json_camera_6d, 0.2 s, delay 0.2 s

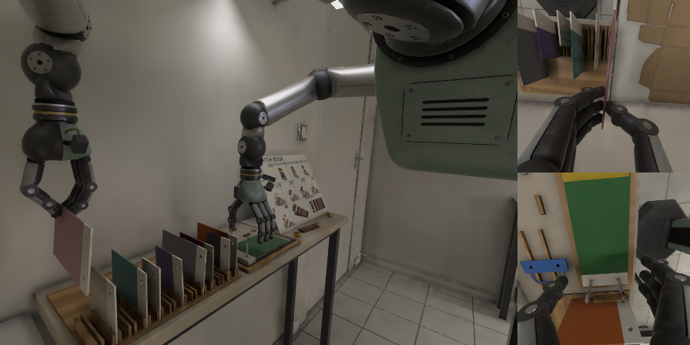R -30 162 727, -5 99 13, 78 12 -62, 107, tips 0 -64 144, 23 62 147, 0 61 146, -23 61 146. L -344 61 451, -5 99 15, -63 9 -77, 0, tips 0 9 144, 23 -5 147, 0 -6 146, -23 -6 146. Base. Camera 1166, 5 -99 -14
{"right": {"position": [-0.030, 0.162, 0.727], "rotation": [0.625, -0.075, 0.777, 0.779, 0.119, -0.616], "gripper": 0.107, "thumb": [0.000, -0.064, 0.144], "index": [0.023, 0.062, 0.147], "middle": [0.000, 0.061, 0.146], "ring": [-0.023, 0.061, 0.146]}, "left": {"position": [-0.344, 0.061, 0.451], "rotation": [0.776, 0.132, -0.616, -0.628, 0.089, -0.773], "gripper": 0.000, "thumb": [0.000, 0.009, 0.144], "index": [0.023, -0.005, 0.147], "middle": [0.000, -0.006, 0.146], "ring": [-0.023, -0.006, 0.146]}, "base": [0.000, 0.000, 0.000]}

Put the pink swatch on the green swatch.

{"right": {"position": [-0.029, 0.162, 0.729], "rotation": [0.623, -0.081, 0.778, 0.781, 0.120, -0.613], "gripper": 0.108, "thumb": [0.000, -0.065, 0.144], "index": [0.023, 0.062, 0.146], "middle": [0.000, 0.062, 0.146], "ring": [-0.023, 0.062, 0.146]}, "left": {"position": [-0.341, 0.040, 0.451], "rotation": [0.777, 0.122, -0.618, -0.629, 0.104, -0.770], "gripper": 0.000, "thumb": [0.000, -0.013, 0.132], "index": [0.023, 0.007, 0.141], "middle": [0.000, 0.007, 0.141], "ring": [-0.023, 0.005, 0.141]}, "base": [0.000, 0.000, 0.000]}
